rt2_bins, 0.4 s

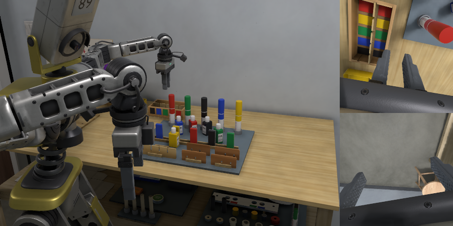R 301 -364 1127, 0 0 -100, 0 100 0, 110. L 297 610 994, 0 1 -100, -32 -95 -1, 22. Base. Camera 423 -987 1524, -7 92 -38, 100 6 -4

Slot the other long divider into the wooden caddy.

0 128 128 128 128 128 128 0 124 54 135 127 128 130 203 128 128 128
